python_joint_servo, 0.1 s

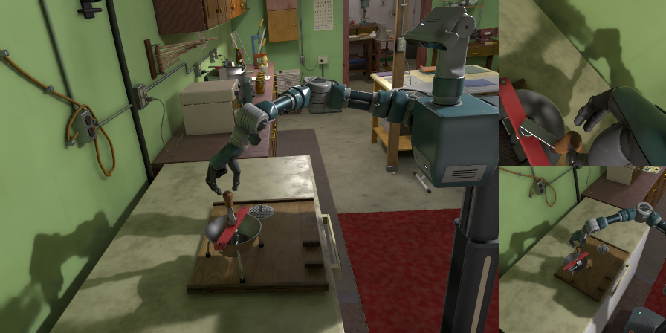R joints 103 14 -98 70 -102 62 -134, 685 61 236, -1 0 -100, 96 27 -1, 32, tips 15 24 125, 24 71 126, 6 71 125, -10 43 56, -22 41 51. Torso joints 776. Base. Camera 506 1035 739, 10 -91 -41, -99 -6 -10
arm.servo_j([1.794, 0.251, -1.713, 1.223, -1.775, 1.086, -2.345])
arm.gripper.move(0.032)
arm.move_thumb(0.015, 0.024, 0.125)
arm.move_index(0.024, 0.071, 0.126)
arm.move_middle(0.006, 0.071, 0.125)
arm.move_ring(-0.010, 0.043, 0.056)
arm.move_little(-0.022, 0.041, 0.051)
torso.move(0.776)
base.move(0.000, 0.000, 0.000)

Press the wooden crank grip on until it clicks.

arm.servo_j([1.786, 0.197, -1.695, 1.091, -1.740, 1.086, -2.434])
arm.gripper.move(0.042)
arm.move_thumb(0.015, 0.018, 0.125)
arm.move_index(0.024, 0.076, 0.126)
arm.move_middle(0.006, 0.075, 0.125)
arm.move_ring(-0.010, 0.041, 0.062)
arm.move_little(-0.022, 0.039, 0.056)
